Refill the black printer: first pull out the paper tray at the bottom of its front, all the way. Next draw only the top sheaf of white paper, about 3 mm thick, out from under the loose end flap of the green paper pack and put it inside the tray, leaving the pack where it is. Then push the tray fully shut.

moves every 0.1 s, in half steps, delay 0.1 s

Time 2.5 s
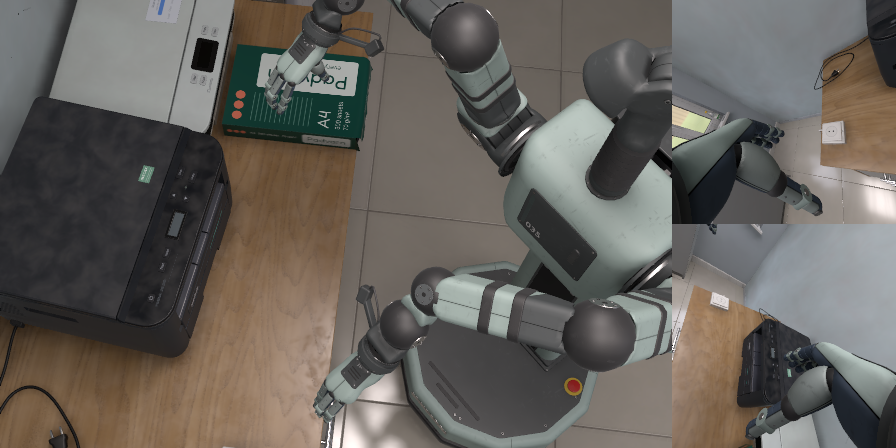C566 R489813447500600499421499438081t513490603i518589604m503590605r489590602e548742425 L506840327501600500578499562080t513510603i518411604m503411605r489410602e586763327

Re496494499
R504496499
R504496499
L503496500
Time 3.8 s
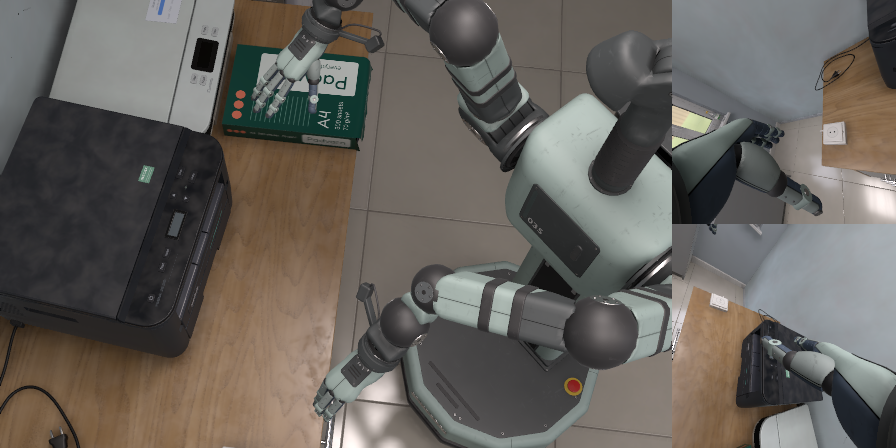C566 R489811447500600499421499438048t563562580i528618584m504628586r483618585e547739425 L506838327501600500578499562080t513510603i518411604m503411605r489410602e586760327

Rt497505497
R503502500497504500500t498503498i500500499m500497504r500497503
R500512497494512497500t498502499i500502498m500499501r500499501
R496528496489524494500t498502499i500499500m500497503r501496505
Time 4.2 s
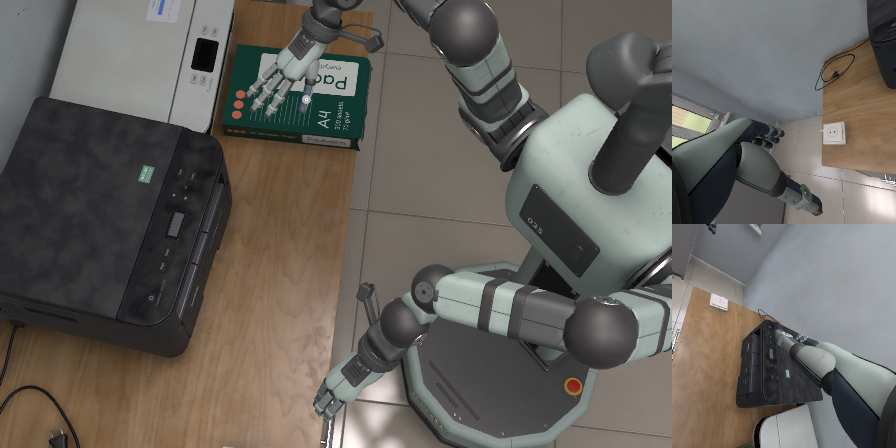C566 R489811447500600498421499439040t559573573i528620582m505631583r481623580e547739425 L506838327501600500578499562080t513510603i518411604m503411605r489410602e586760327

R492542494480536491500t497502499i500497503m500495506r501491509
R490554493475546488500t496503499m500495505r501490510
R490558493473550487500t496503499i499494506m500492507r502487511
R490558493475550488500t495503499m500492507r502488509
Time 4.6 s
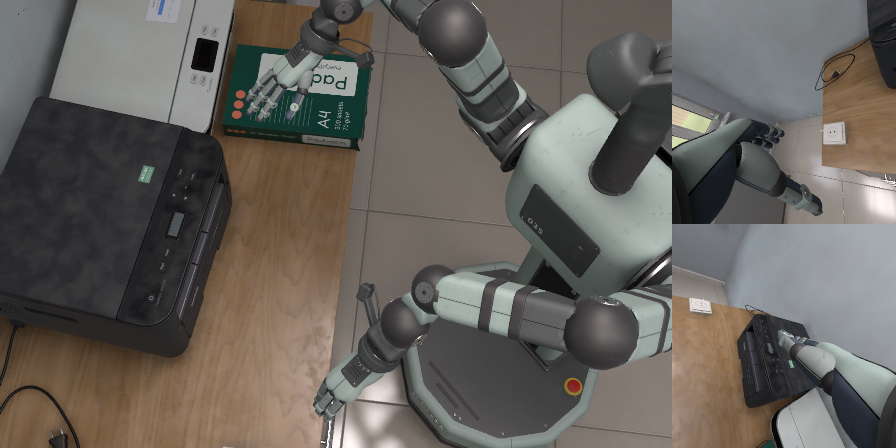C566 R487820445505599485408498460032t556575572i528615587m505625591r482615589e542741425 L506838327501600500578499562080t513510603i518411604m503411605r489410602e586760327

R492558491475550488500i499494504m500486510r502485509
R492558491475550488500t497502499m500488508r501488506e455524502
R492558491475550488500i499495503m500485508r502485506
R492560491473550487500t498501499i500498501m500487506r501487504
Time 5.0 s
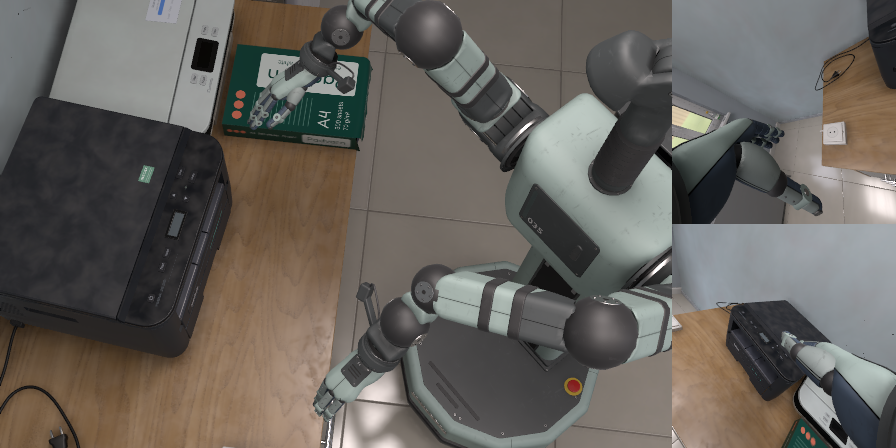C566 R484833443505593464400504496018t551578571i527607595m505611601r484598600e534745426 L506838327501600500578499562080t513510603i518411604m503411605r489410602e586760326

R492560491473550487500t499500499i499496501m500484506r502484504
R492560491473550490500i500496501m500483504r502484503
R492558486472550491500i500496501m500483503r502484501
R493556481472548491500i500498499m500485502r501487500
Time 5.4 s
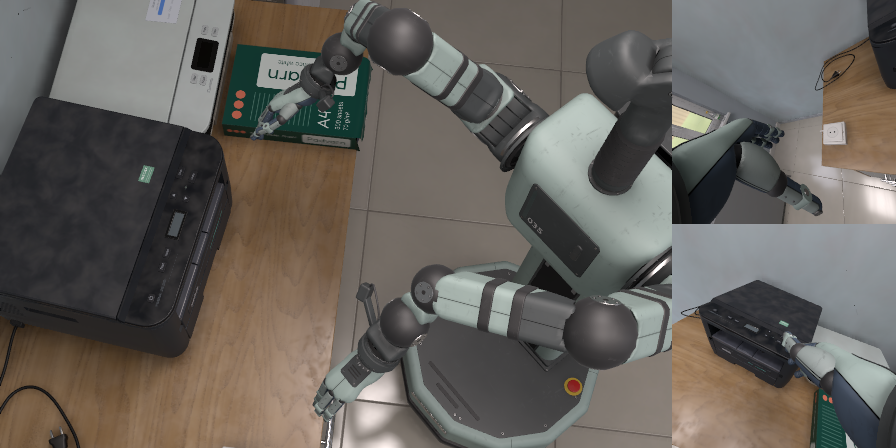C566 R481845441497584446406517530004t549579570i525599600m505592609r486580605e525750428 L506838327501600500578499562080t513510603i518411604m503411605r489410602e585760326

R493556479472548494500t507496502i499496499m500512497r498518496
R492556477470550495500m500517496e455548491
R492556474470550495500
R492556474470548495500t504497502
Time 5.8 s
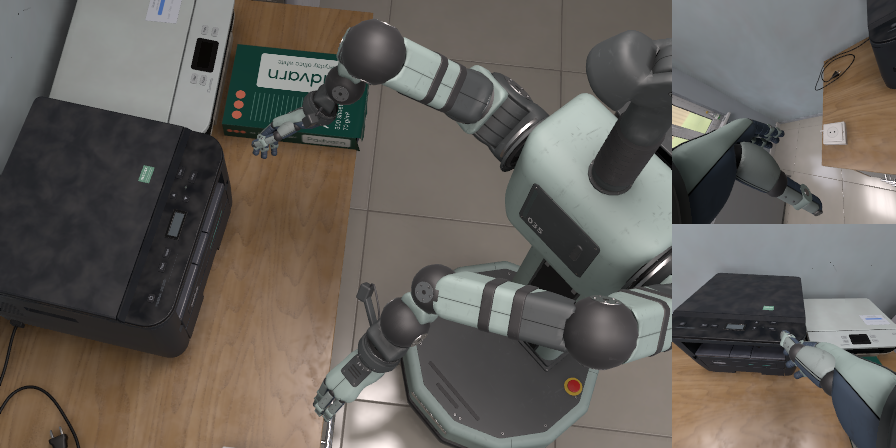C566 R479857436480571433424532556004t554576571i525593600m505593608r485586603e516759428 L506838327501600500578499562080t513510603i518411604m503411605r489410602e586760326

R492556474469548497500
R492556474469550497500t501499501
R492554474469550497500
R493554473469550497500
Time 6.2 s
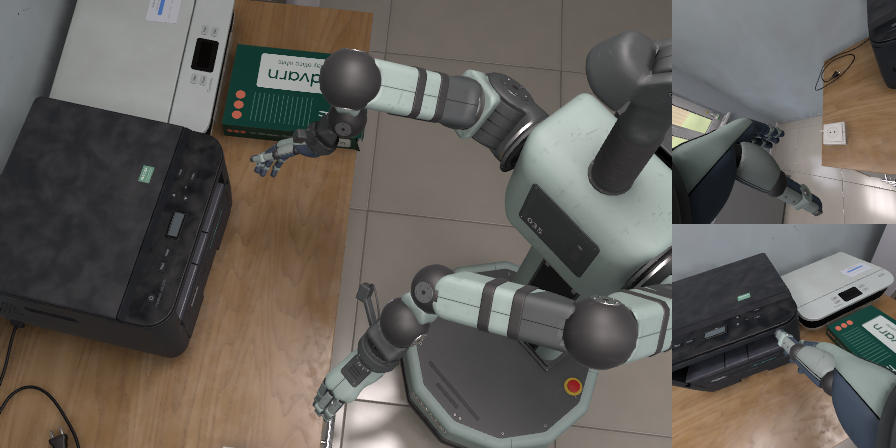C566 R476868431460558429445547569010t558573573i524593600m505599606r485592601e509770423 L506838327501600500578499562080t513510603i518411604m503411605r489410602e586760326

R492554472468550495500
R489554472468550495500
R483552474468550498500
R478552477467550501500
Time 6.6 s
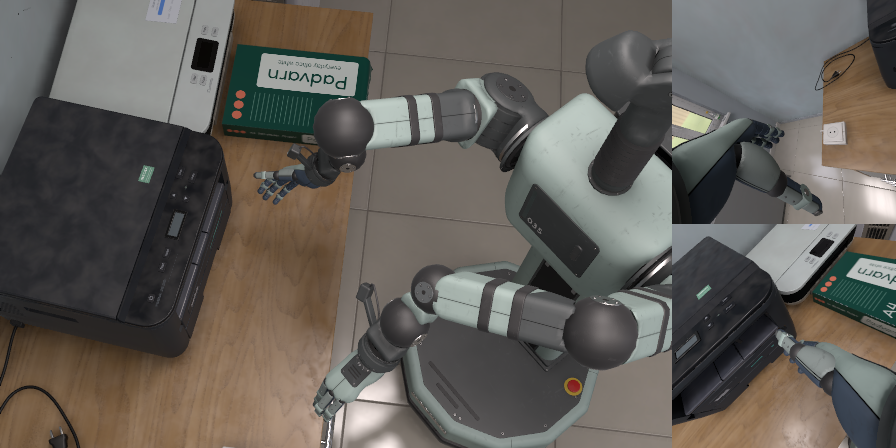C566 R473880425438544435473565571010t558573573i524593600m505599606r485592601e507781409 L506838327501600500578499562080t513510603i518411604m503411605r489410602e586760326

R472552477467550501500e492540489
R469552480467550504500e472538538
R466552480467550504500e461540574
R468552478467550504500e457552597
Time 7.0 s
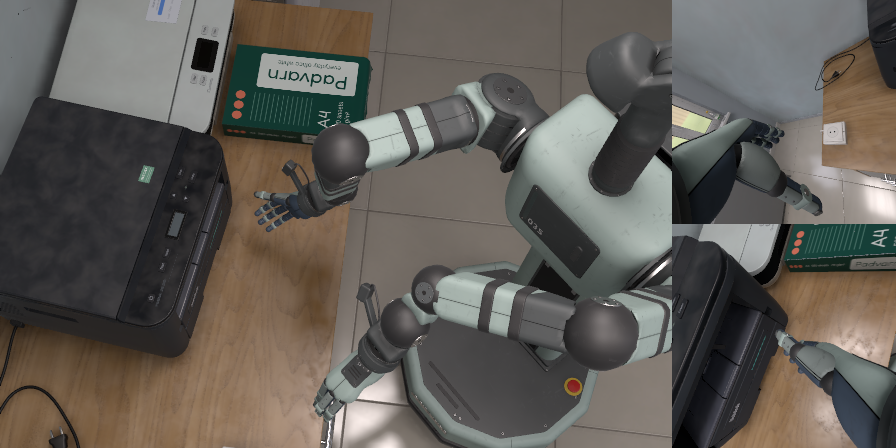C566 R466893419416530454499583556010t558573573i524593600m505599606r485592601e505789407 L507838327501600500578499562080t513510603i518411604m503411605r489410602e586760327

R468552475467548504500e461570618
R467552474467548504500e471592620
R467550474467548504500e487602599
R467548474467548504500e502604568
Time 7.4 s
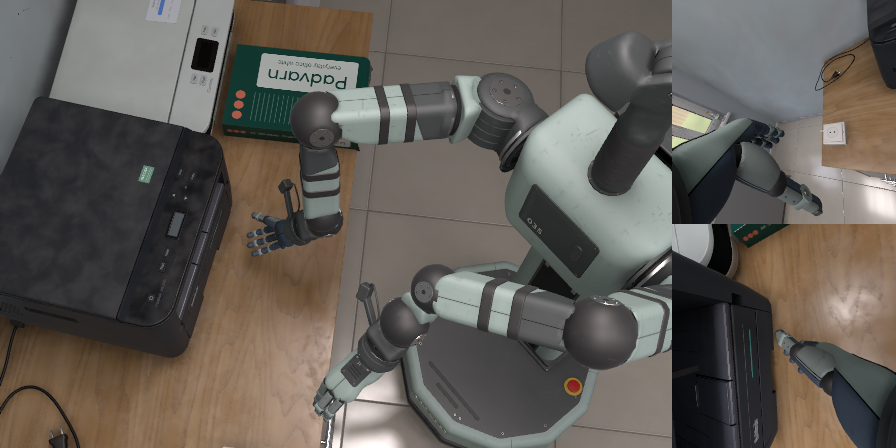C566 R458904415404520481513594532010t558573573i524593600m505599606r485592601e497804430 L506838327501600500578499562080t513510603i518411604m503411605r489410602e586760327

R467546471467546504500e512602541
R469540474470540504500e515584519
R478530480477530502500e513560502
R489518486486520503500e509538494
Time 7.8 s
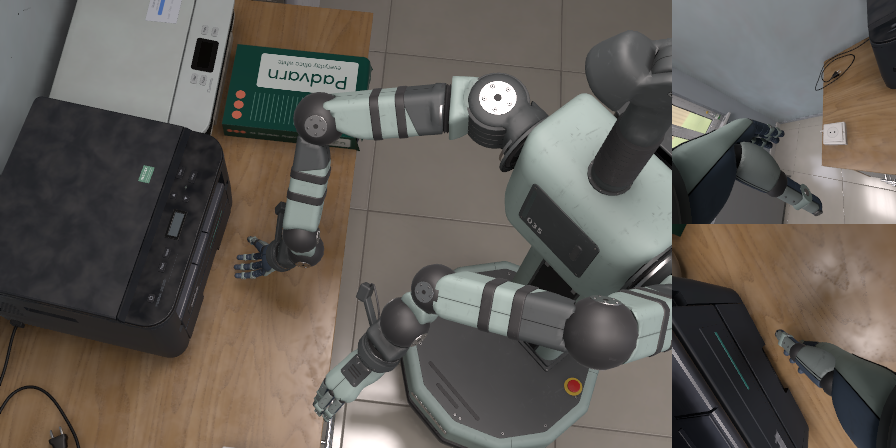C566 R450914411402517510517598505010t558573573i524593600m505599606r485592601e499824440 L506838327501600500578499562080t513510603i518411604m503411605r489410602e586760326

R497508491493508501500e504518496
hold
hold
hold
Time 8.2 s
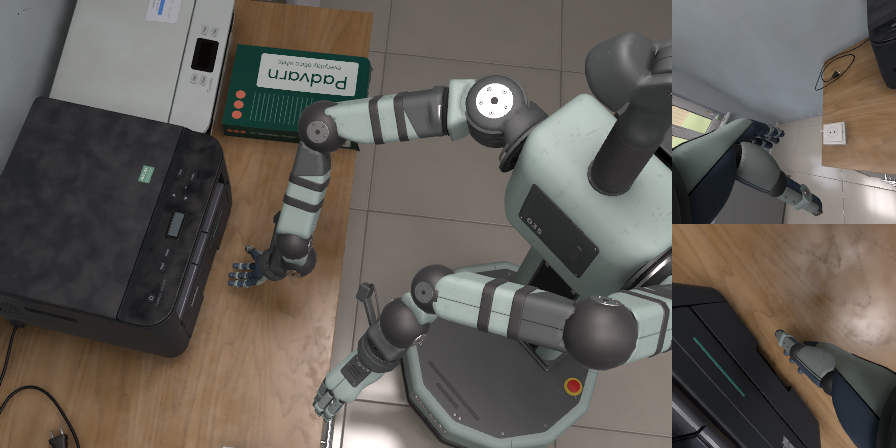C566 R448917410403517518517599497010t558573573i524593600m505599606r485592601e500829440 L506838327501600500579499562080t513510603i518411604m503411605r489410602e586760326

R501496499
hold
R504494499
hold
hold
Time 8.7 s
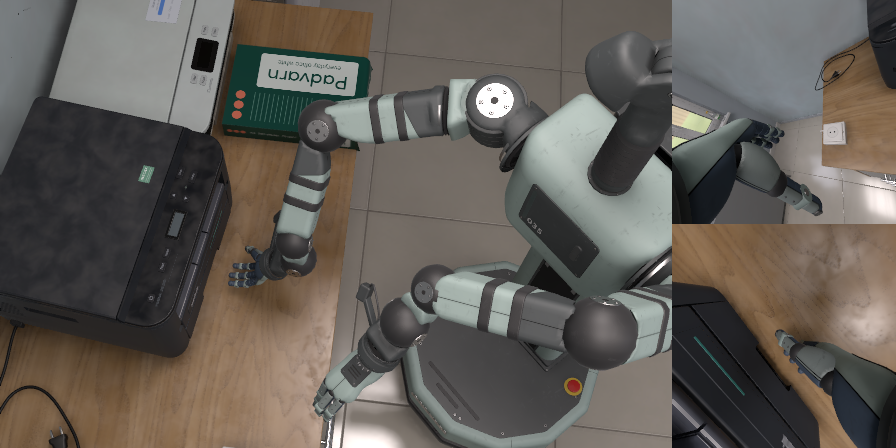C566 R448917410403517518517599497010t558573573i524593600m505599606r485592601e500828440 L506838327501600500578499562080t513510603i518411604m503411605r489410602e586760326

hold
R492502500e503510500
R480508500e506518503
R470512504e507522502
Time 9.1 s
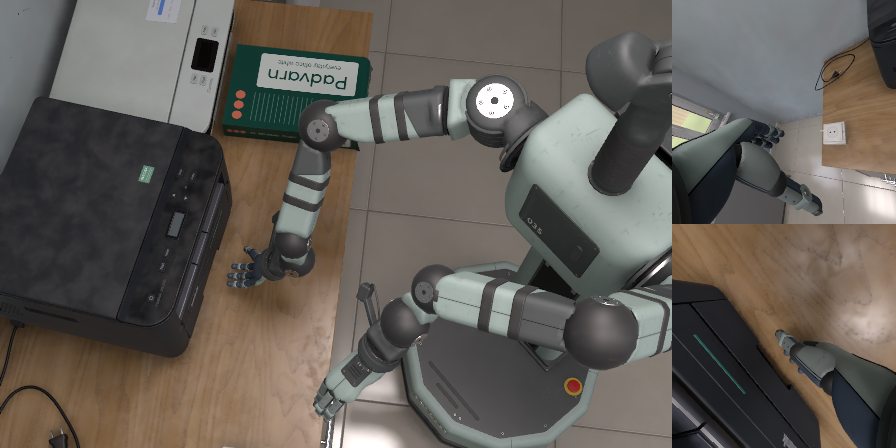C566 R448917410403517518517599497010t558573573i524593600m505599606r485592601e500829441 L506838327501600500578499562080t513510603i518411604m503411605r489410602e586760326

R465512506e507522499
R467508507e507520499
R473502507i500498501m500498501r500499501e506516500
R479498507
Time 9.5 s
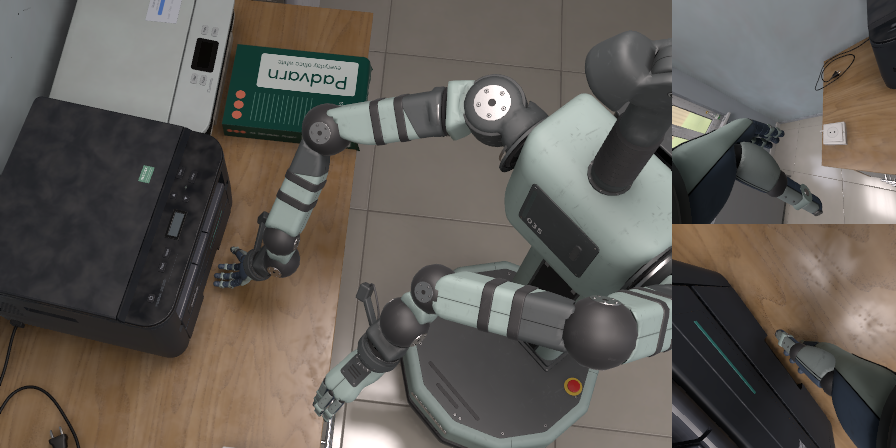C566 R439920411403517518517599497010t558573573i524593600m505599606r485592601e501833441 L506838327501600500578499562080t513510603i518411604m503411605r489410602e586760326

R483498505
Rr500499500
R500498500
hold
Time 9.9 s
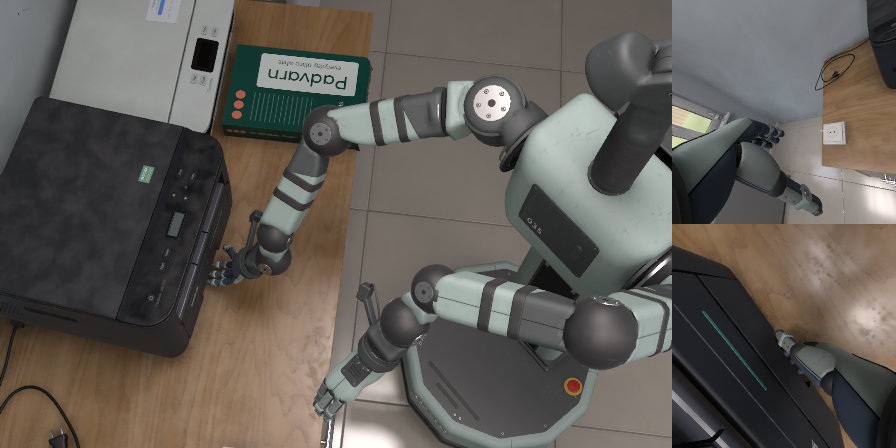C566 R436920412403517518517599497008t558573573i524591601m505597607r485591602e502834441 L506838327501600500579499562080t513510603i518411604m503411605r489410602e586760326

Ri500499500
Rt499501499i500498501m500498500r500498501
Rt497502499i500496501m500497501r500496501
Rt496503499i499496501m500496501
Rt496503499i499496501m500495501r501496501
Rt496503499i499496501r501496501
R500498500t497502499
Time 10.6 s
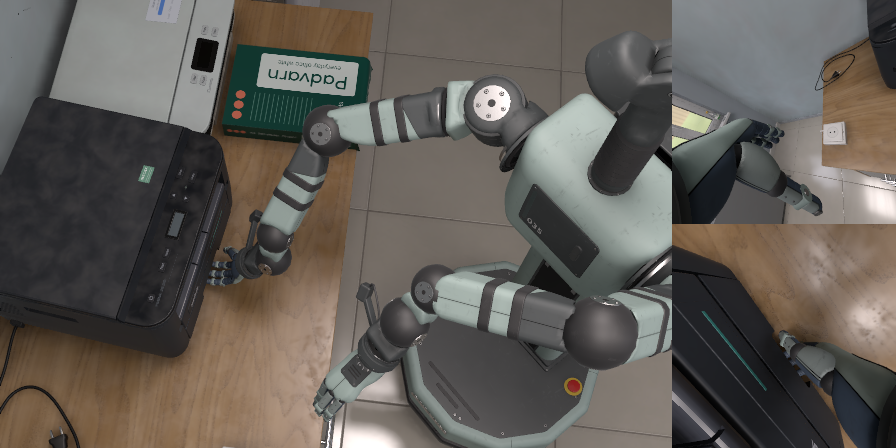C566 R436920412403517518517599497000t553577572i524586602m505591608r485586603e502834441 L506838327501600500578499562080t513510603i518411604m503411605r489410602e586760326

R499496501m500498501
R493496501i500497501r500498500
R487498504i500496501m500495501r500496501
R484498504t499500499
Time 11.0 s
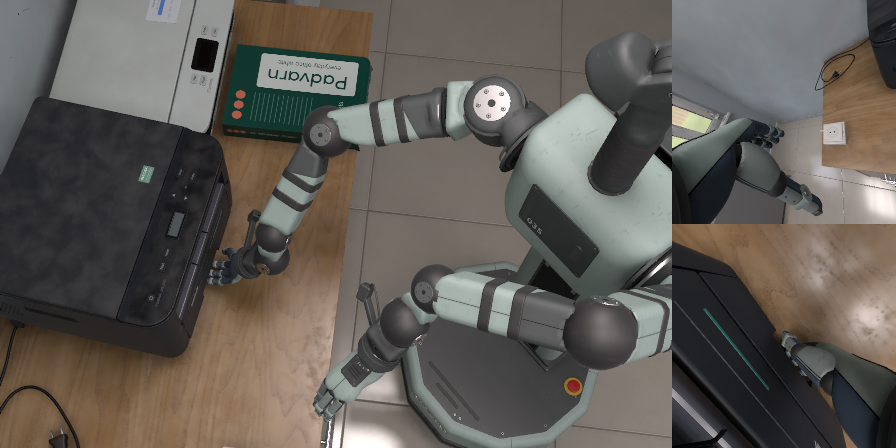C566 R435920412403517518517599497000t551578571i523586602m505589609r486585604e502834441 L506838327501600500578499562080t513510603i518411604m503411605r489410602e586760326

R486498505r500496501
R490496504m500496500
Rm500496500
Ri499496501m500496500r501497500
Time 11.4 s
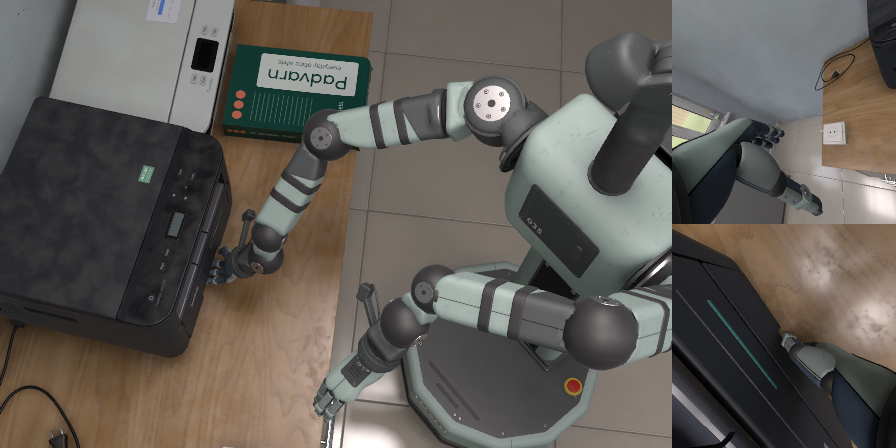C566 R433921413403518518517598497000t550578570i524585602m505584609r485582604e502835440 L506838327501600500578499562080t513510603i518411604m503411605r489410602e586760326

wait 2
R499496501t501500501i500493501m500496501r501495501
Ri499490501m500492501r501492501
R499498501i499490501m500492500r501491501
R499500501t499501500i499489501m500489499r501489501
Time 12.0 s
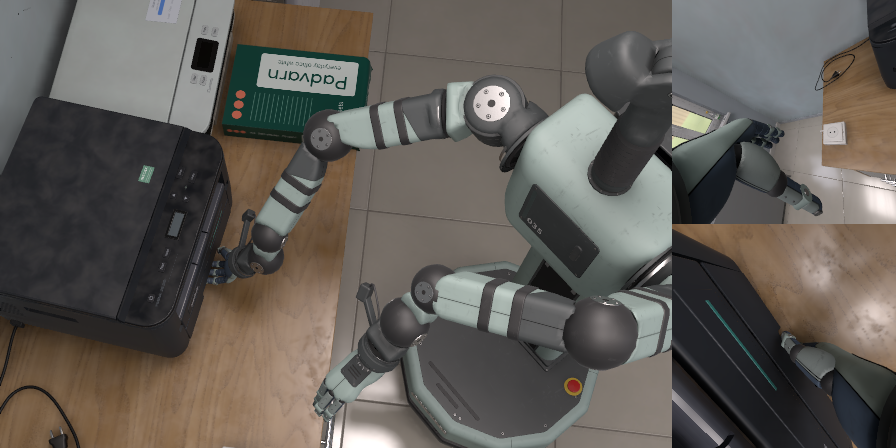C566 R433921413403518518517598497000t551578571i523580603m505577610r486579604e502835439 L506838327501600500578499562080t513510603i518411604m503411605r489410602e586760327

R499500501i499489501m500490499r501490500
R500500500i499489500m500490499r501490500
R500498500i499490500m500492499r501491500
R503496500i499491499m500493499r501491500
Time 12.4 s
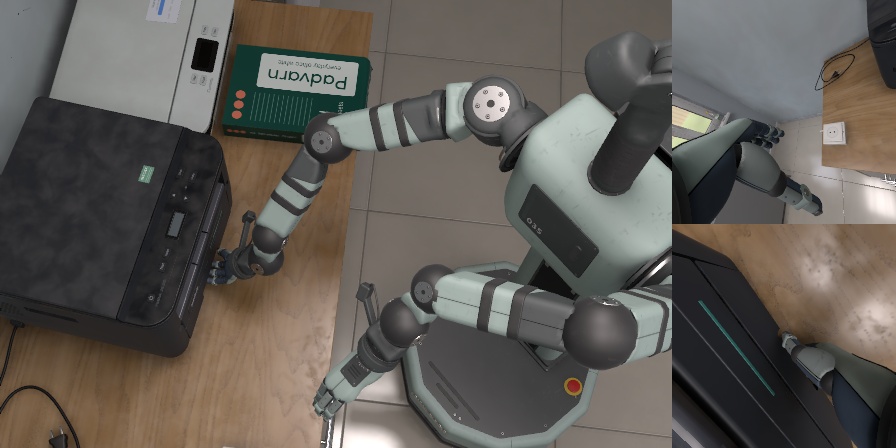C566 R433923413403517518517598497000t550579571i522571603m505567609r487570605e502836439 L506838327501600500579499562080t513510603i518411604m503411605r489410602e586760326

R507494499i499491499m500493499r501492499
R516494496i499492499m500494499r501492499
R530494493i499491499r501492499
R545494489r501492499
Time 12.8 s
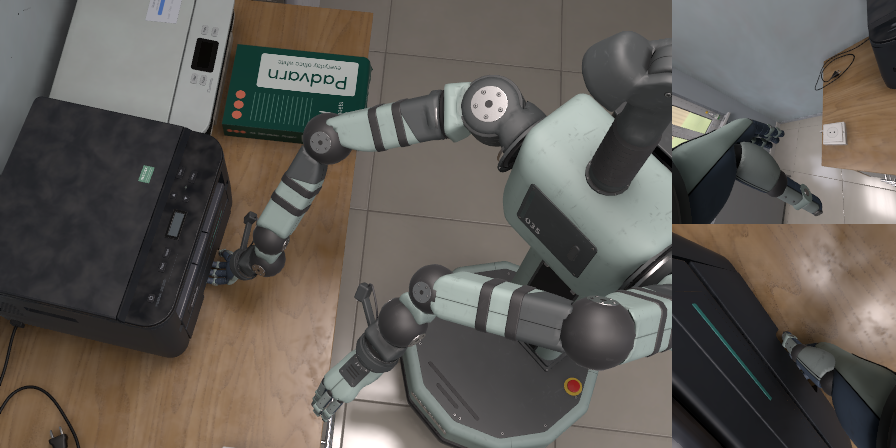C566 R433923413403516518516599497000t550579571i522567603m505562608r487566605e502836439 L506839327501600500578499562080t513510603i518411604m503411605r489410602e586760326

R568494484499496499500i499492499m500496499
R584492480499494499500i499492499m500496499r501493499e505506528
R595492478500492500500e508510531
R599494476500490500500t501499500m500497499r501492498e512516533
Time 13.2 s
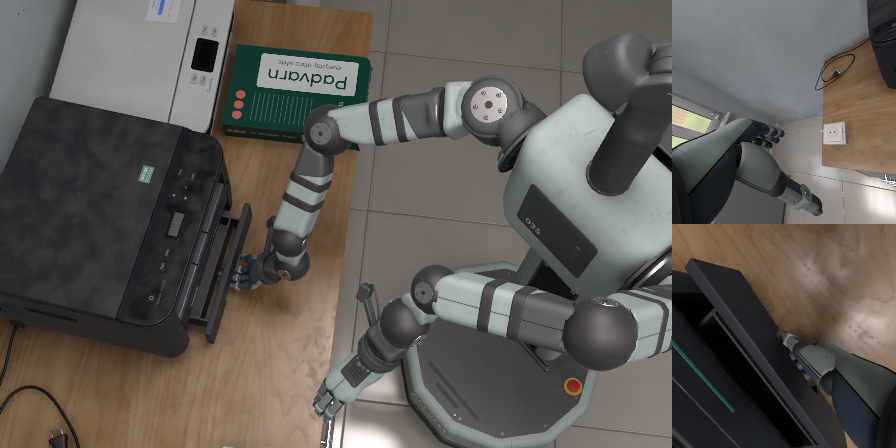C566 R447924409403517515517599498000t550579571i521565603m505560608r488564604e503836443 L506838327501600500578499562080t513510603i518411604m503411605r489410602e586760326

R601494475500488500500i499493498e515522530
R604492475500488500500i499493498e518526527
R604492475500488500500i499493498m500497499r501492498e519528523
R604492475497488500500t499500500i499492499r501491498e521528519
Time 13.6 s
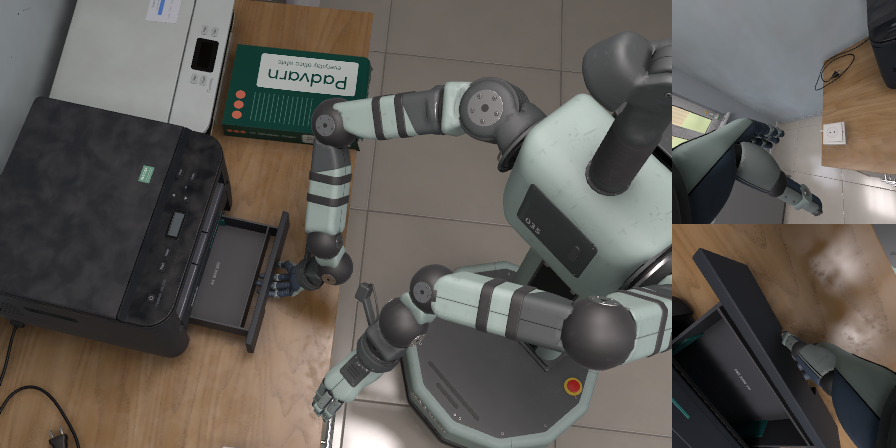C566 R468924404402517508517599499000t551578571i521563602m505560607r488564604e506841449 L506838327501600500579499562080t513510603i518411604m503411605r489410602e586760326

R605494476499486499500i499492499e517524512
R605492476500484500500r501490498
R604492478500482500500
R604492478500482500500t502499501m500498500
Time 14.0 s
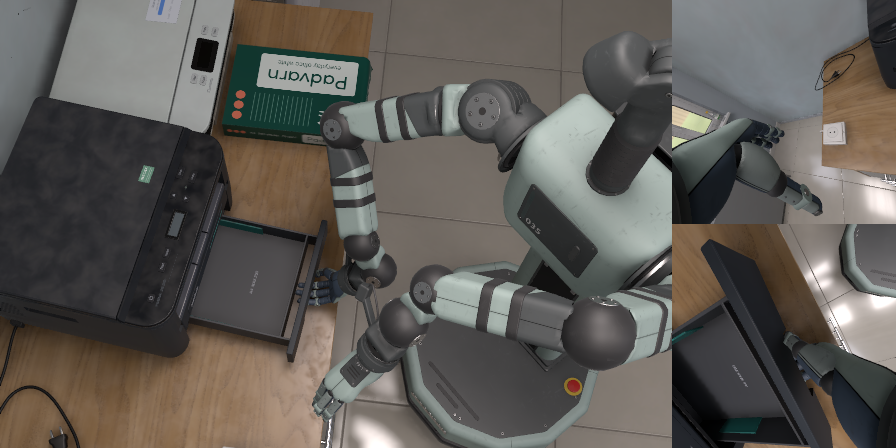C566 R488924399401517500517599500000t548580569i521561602m505559607r488564604e510847451 L506838327501600500578499562080t513510603i518411604m503411605r489410602e586760326

R599492479500482500500r502488497
R592492480500482500500i499492498m500492497r501490497
R575492486499486499500m500491497
R557492490500488497500m500492497
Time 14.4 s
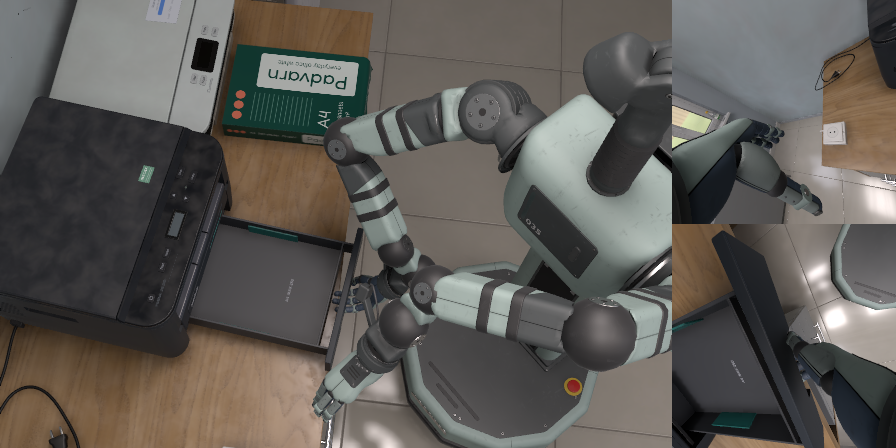C566 R505924395402516492516599501000t546583567i520561602m505559607r488565605e511851445 L506839327501600500578499562080t513510603i518411604m503411605r489410602e586760326

R543492492501488499500
R533492496m500493498
R523492498
R514492500
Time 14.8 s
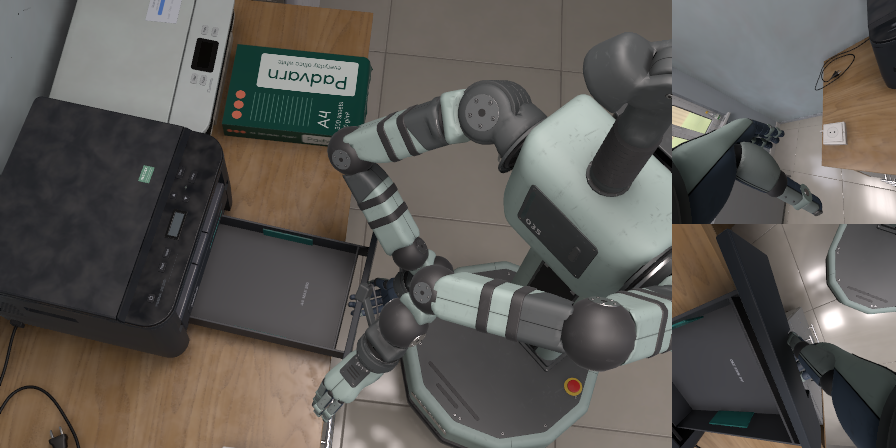C566 R513924393402516489516599502000t544583567i520560601m505558607r488565605e513854442 L506839327501600500578499562080t513510603i518411604m503411605r489410602e586760327

hold
hold
hold
hold
hold
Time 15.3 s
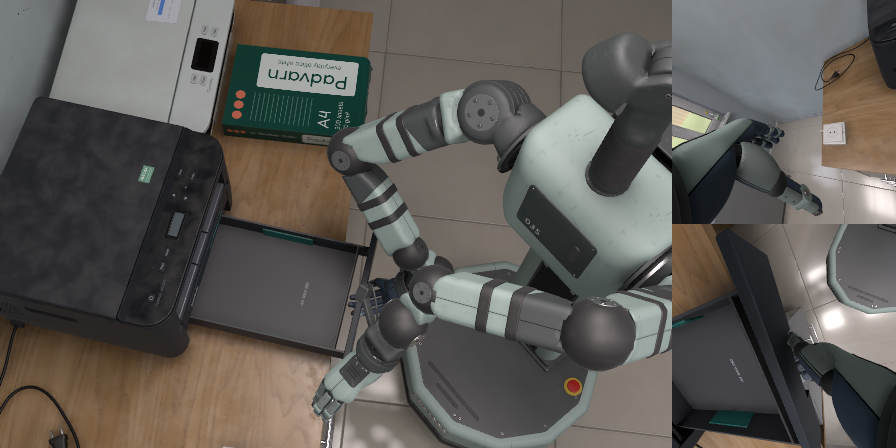C566 R513924393402516489516599502000t545583567i520560601m505558607r488566605e513854442 L506839327501600500578499562080t513510603i518411604m503411605r489410602e586760326

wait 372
R514498500t503497502
R514504500t504497502i500495499m500496499r501491498
R516512499t507495503i501504501m500508502r500499499
R517520500t508495503i502518502m500520504r499512500
